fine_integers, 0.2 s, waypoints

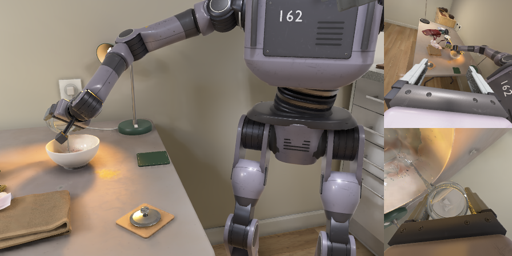R 298 -689 112, -43 -79 -43, 59 -61 53, 79. L 373 44 456, 21 -92 -33, -95 -27 17, 94. Camera 1114 8 441, -89 -30 -34, -32 95 -1
29812,-68876,11231,20843,4757,-8879,7880,37327,4415,45565,17162,-11419,10590,9400

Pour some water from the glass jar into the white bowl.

29774,-68969,11291,20792,4749,-8913,6872,37291,4442,45588,17154,-11418,10593,9400
